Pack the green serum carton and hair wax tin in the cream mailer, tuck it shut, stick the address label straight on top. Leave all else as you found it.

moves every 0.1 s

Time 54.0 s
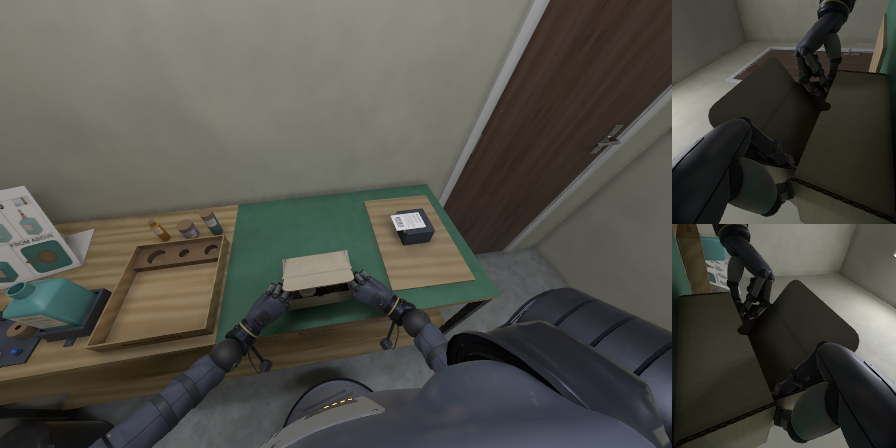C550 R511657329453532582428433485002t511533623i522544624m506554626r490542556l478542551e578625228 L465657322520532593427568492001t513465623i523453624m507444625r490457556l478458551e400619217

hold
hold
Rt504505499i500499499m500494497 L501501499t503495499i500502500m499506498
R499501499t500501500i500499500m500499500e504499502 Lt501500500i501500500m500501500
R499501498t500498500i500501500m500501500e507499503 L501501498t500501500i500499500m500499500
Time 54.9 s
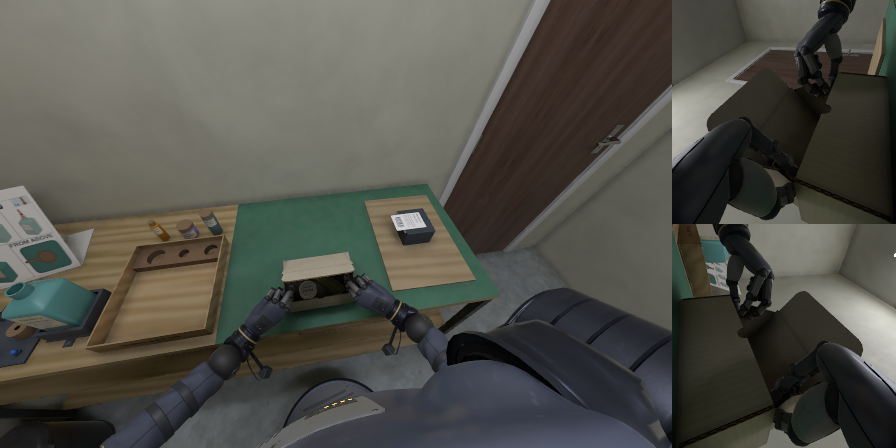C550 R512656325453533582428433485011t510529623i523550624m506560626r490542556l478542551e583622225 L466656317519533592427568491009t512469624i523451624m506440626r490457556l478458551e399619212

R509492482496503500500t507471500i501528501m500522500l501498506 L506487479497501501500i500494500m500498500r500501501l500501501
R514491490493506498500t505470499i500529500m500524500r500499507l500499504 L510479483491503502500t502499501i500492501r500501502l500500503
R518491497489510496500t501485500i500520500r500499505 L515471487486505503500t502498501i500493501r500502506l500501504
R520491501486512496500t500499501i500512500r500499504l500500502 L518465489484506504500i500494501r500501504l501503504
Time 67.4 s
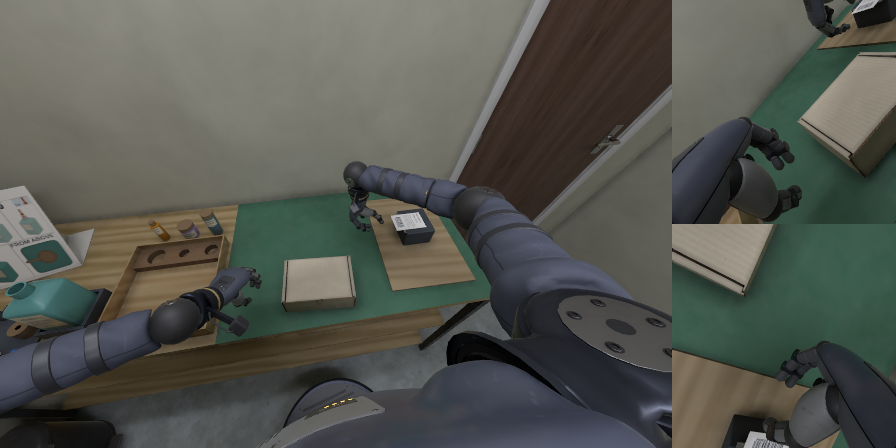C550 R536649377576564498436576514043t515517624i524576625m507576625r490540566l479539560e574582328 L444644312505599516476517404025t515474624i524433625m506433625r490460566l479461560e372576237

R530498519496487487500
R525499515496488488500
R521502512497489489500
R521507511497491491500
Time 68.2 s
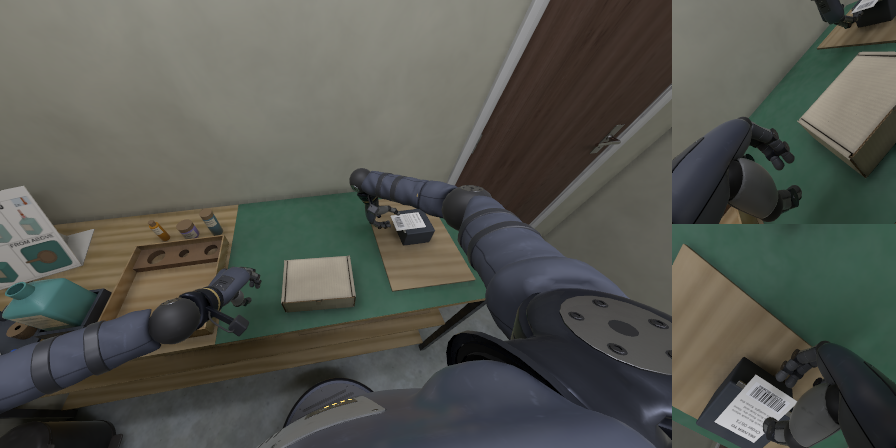C550 R552653386588544515456590493043t515517624i524576625m507576625r490540566l479539560e568582329 L444644312504599516476517404025t515474624i524433625m506433625r490460566l479461560e372576237

hold
hold
R500504500t500502500i500498500m500498500
R501509501t500505500i500495500m500495500
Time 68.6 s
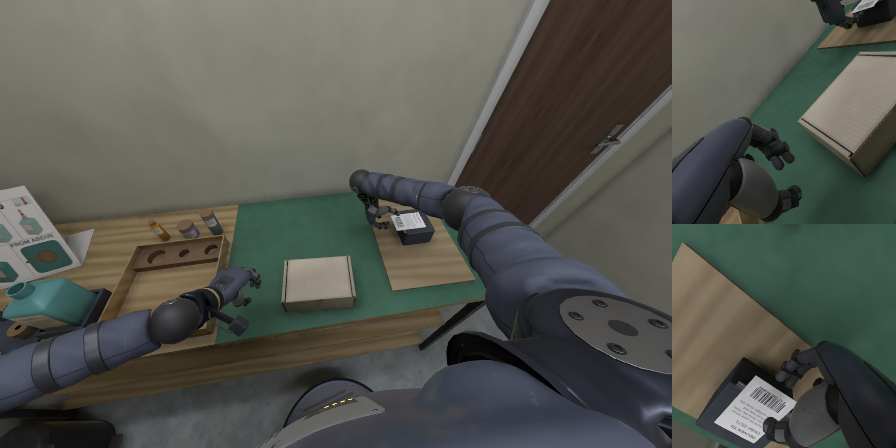C550 R552654386589544515457590493042t515518624i524575625m507575625r490540566l479539560e568583330 L444644312504599516476517404025t515474624i524433625m506433625r490460566l479461560e372576237

R502513501i500495500m500495500
R502514501t500505500i500495500m500495500
R503512500t500504500i500495500m500495500
R505508501t500504500i500495500m500495500
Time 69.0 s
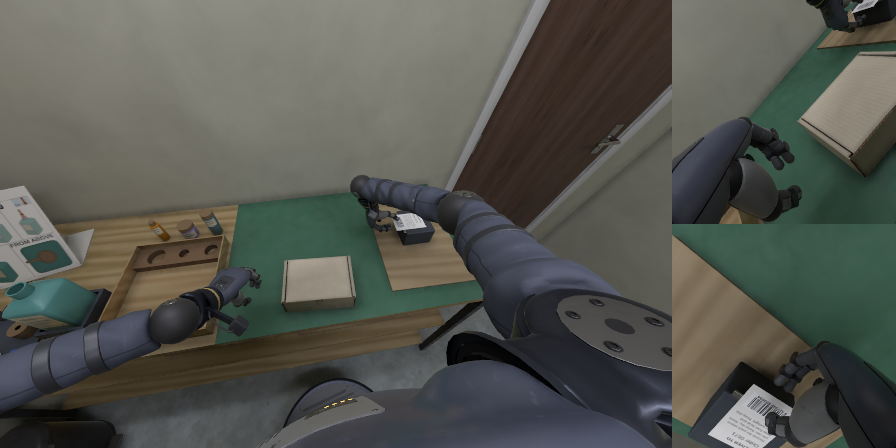C550 R554659387589544515457590493029t515524624i524568625m507568625r490540566l479539560e566585329 L444644312504599516476517404025t515474624i524433625m506433625r490460566l479461560e372576237

R508505501t500504500i500495500m500495500e502498501
R509503501t500505500i500495500m500495500
R510501502t500505500i500495500m500495500
R508500501t500505500i500495500m500495500
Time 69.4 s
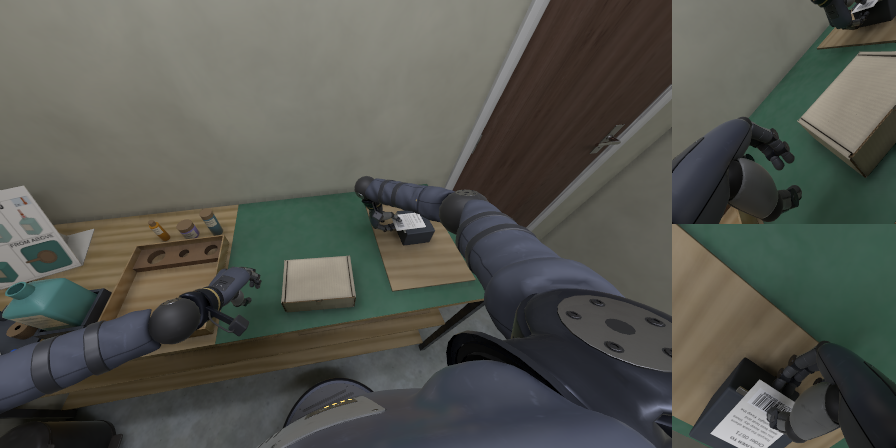C550 R558661387589544515457590493017t516529625i524562626m507562625r490540566l479539560e567584329 L444644312504599516476517404025t515474624i524433625m506433625r490460566l479461560e372576237

R505499501t500505500i500495500m500495500
R502500500t499505500i500495500m500494500
R501500500t499505500i500494500m500494500
Rt500505500i500494500m500494500
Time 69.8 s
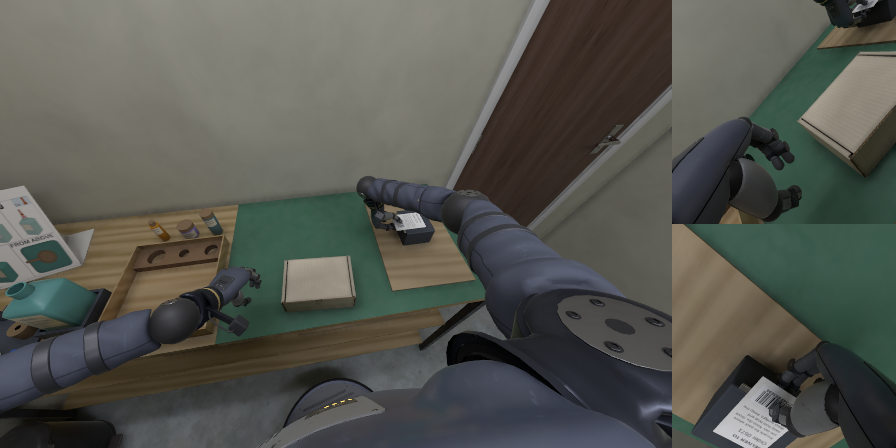C550 R558661388589544515457590493005t515535625i524556626m507555626r490540566l479539560e569584329 L444644312504599516476517404025t515474624i524433625m506433625r490460566l479461560e372576237

Rt500505500i500494500m500494500
Rt500503499i500499499m499499499l500500499
Rt501507497i499498498m499499498r500501498l500500498
Rt501508497m499499498r500500497l501500497
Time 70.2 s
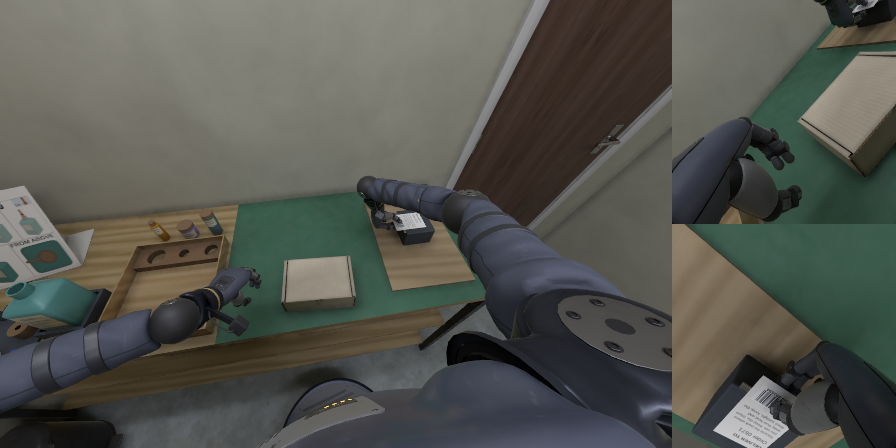C550 R559660388589544515457590493000t515537624i523552624m506552624r490540565l478539559e568584329 L444644312504599516476517404025t515474624i524433625m506433625r490460566l479461560e372576237

Rt501510497i499496499m500496499
Rt501511497m500495499r500500497l501501497
Rt501512496i499496499r500500497
Rm500496498l501501498
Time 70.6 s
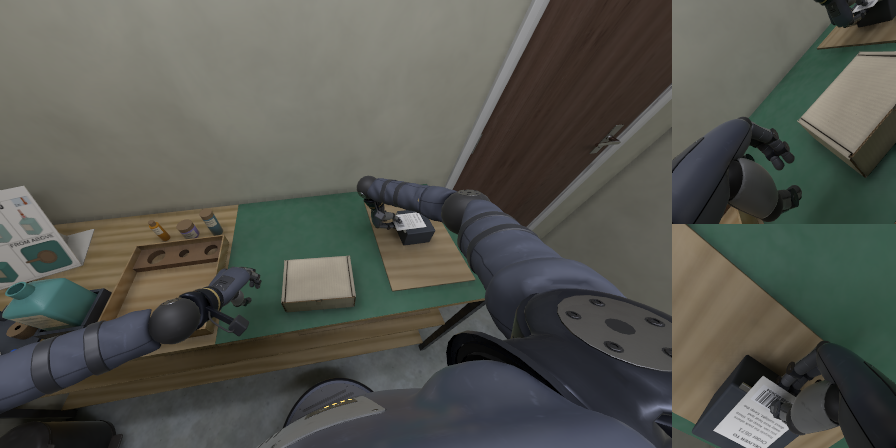C550 R559660388589544515457590493000t515538624i523551625m506550625r490540561l479540555e569584329 L444644312504599516476517404025t515474624i524433625m506433625r490460566l479461560e372576237

Rr500500497l500500498
Rl500500498
R498499500r500501497l500500498
R497493499l500501498
R495486499
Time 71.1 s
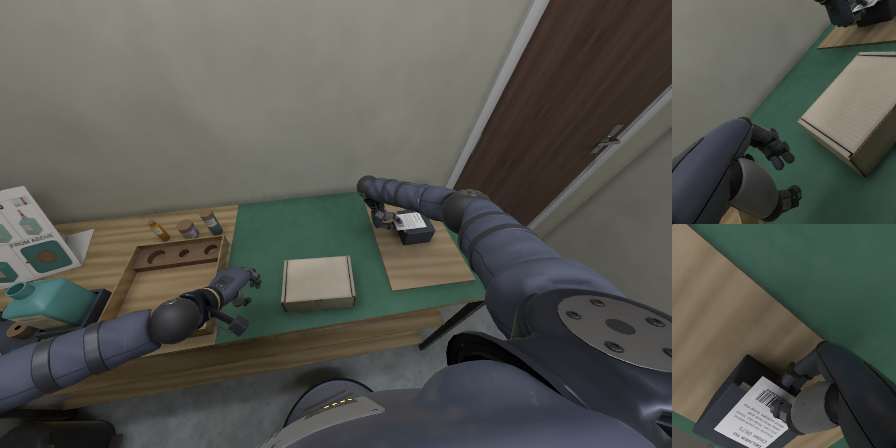C550 R559659388589544515457590493000t515539624i523551625m507551625r490541558l478540553e569584329 L444644312504599516476517404025t515474624i524433625m506433625r490460566l479461560e372576237

R492482499500502500500t501511497r500501498
R490479498500503500500
R487474498500505500500t501509497i500496498m499495497r500501499l500501499
R484470498500507500500
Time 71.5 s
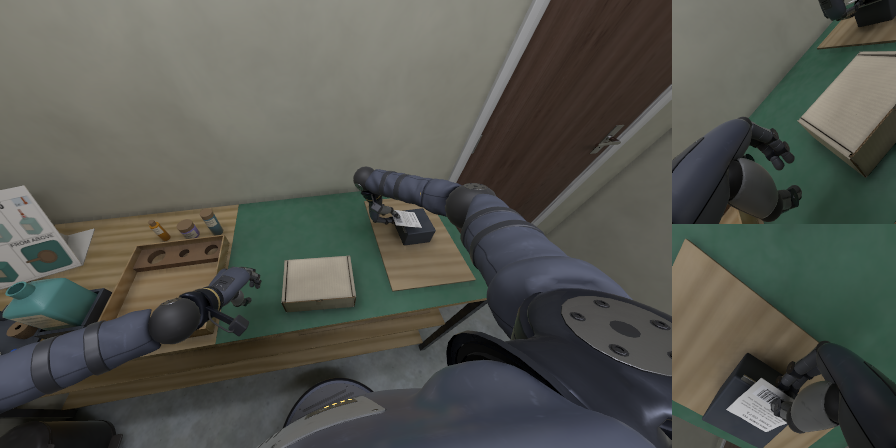C550 R555650387589544511456590495000t515540624i523551625m506551625r490542556l478541552e570580330 L444644312504599516476517404025t515474624i524433625m506433625r490460566l479461560e372576237

R481472495500509500500
R480476493500509500500r500501499
R484485493499512500500
R490493495499516500500
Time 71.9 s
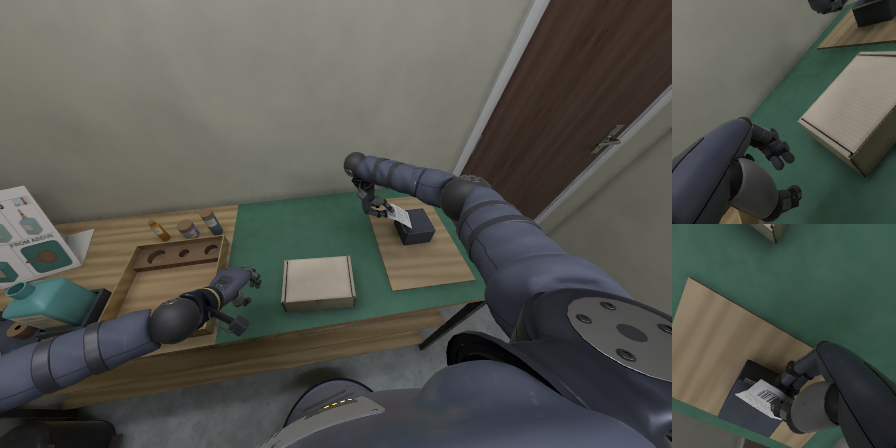C550 R547641384590544498456590501000t515539624i524551624m506550624r490543556l478542551e565577332 L444644312504599516476517404025t515474624i524433625m506433625r490460566l479461560e372576237

R493497496499519499500
R493498497500519499500
R492499496500519500500
R492499494500519500500
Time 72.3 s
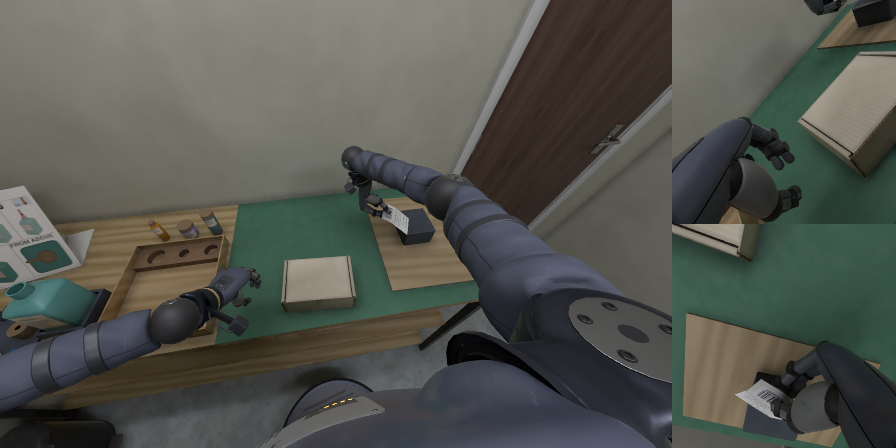C550 R544640381586544473458590513000t515539624i524551624m506550624r490543556l478542551e558578333 L444644312504599516476517404025t515474624i524433625m506433625r490460566l479461560e372576237

R491499493500519500500
R491500492500519499500
R491501492500519499500
R491501493500519500500
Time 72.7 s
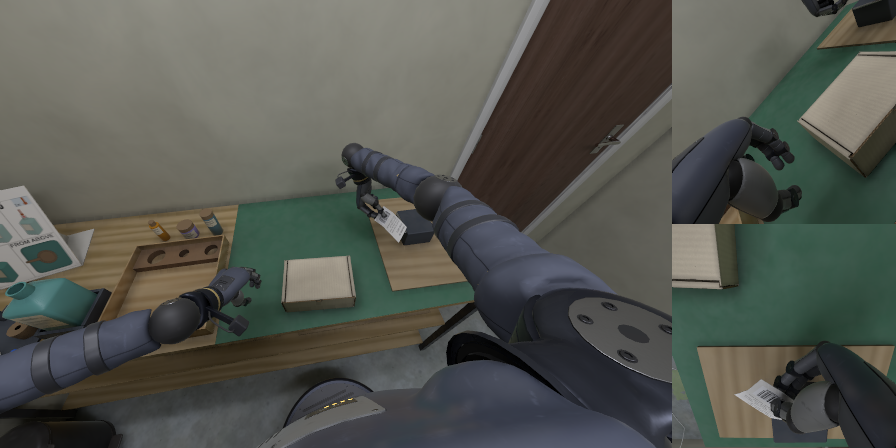C550 R539640377575543450464590524000t515539624i524551624m506550624r490543556l478542551e552578333 L444644312504599516476517404025t515474624i524433625m506433625r490460566l479461560e372576237

R492500493499519500500
R492500492499519500500
R492500492500519500500
R493500492500519500500
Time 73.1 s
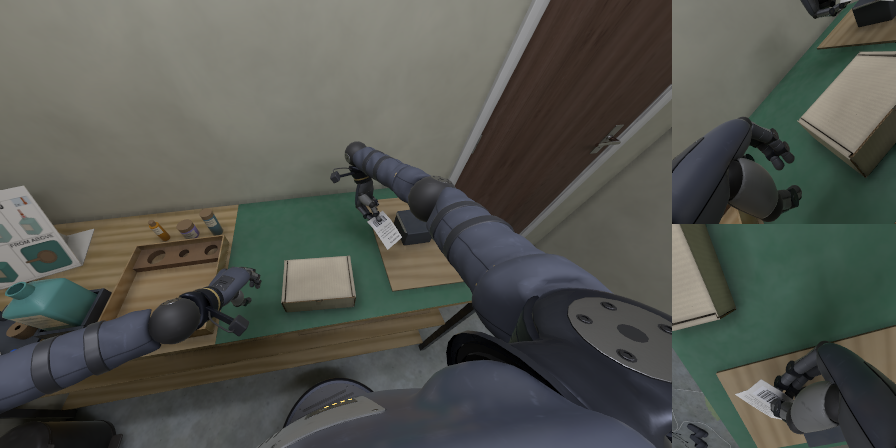C550 R535640373558543430472590533000t515539624i524551624m506550624r490543556l478542551e551579333 L444644312504599516476517404025t515474624i524433625m506433625r490460566l479461560e372576237

R493500492500519500500e508500500
R493500492500519500500
R493500492500519500500
R494500492499520500500
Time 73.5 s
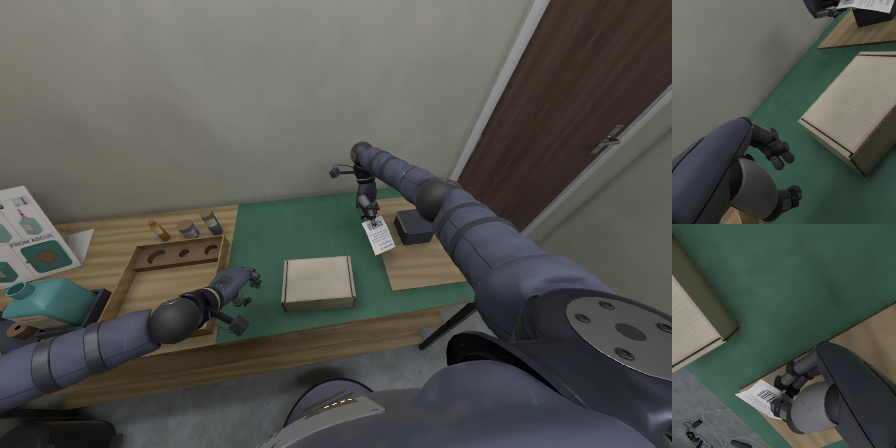C550 R531640369536543417483590539000t515539624i524551624m506550624r490543556l478542551e555580332 L444644312504599516476517404025t515474624i524433625m506433625r490460566l479461560e372576237

R494500492499520500500
R494500491500519499500
R491500489500519500500
R489500487499519500500
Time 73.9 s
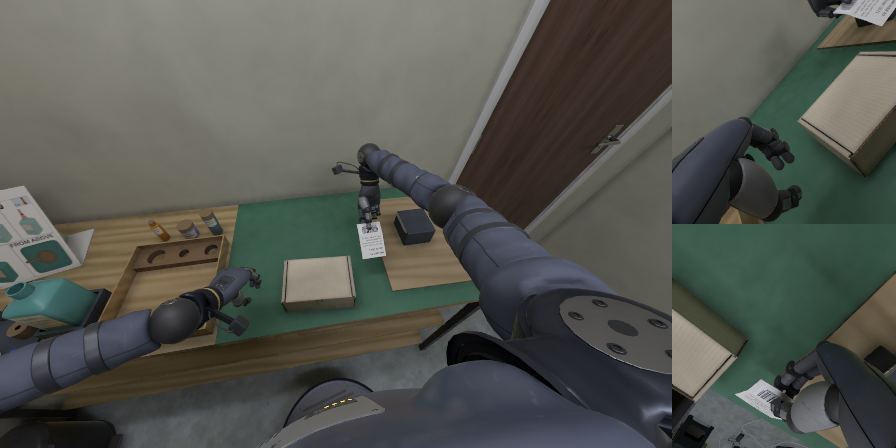C550 R527640365511543410495591542000t515539624i524551624m506550624r490543556l478542551e563583330 L444644312504599516476517404025t515474624i524433625m506433625r490460566l479461560e372576237

R488500486499519500500
R488500485499520500500
R488500485499520500500e524508490
R489501486500519500500
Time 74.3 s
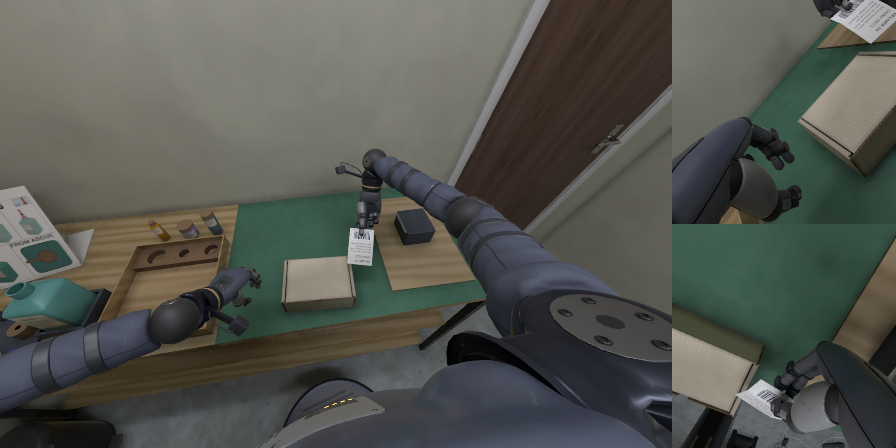C550 R520640359485542410507591541000t515539624i524551624m506550624r490543556l478542551e572587326 L444644312504599516476517404025t515474624i524433625m506433625r490460566l479461560e372576237

R489501486500519500500
R489500486499520501500i498495498
R489500486499520501500
R489500485499519500500
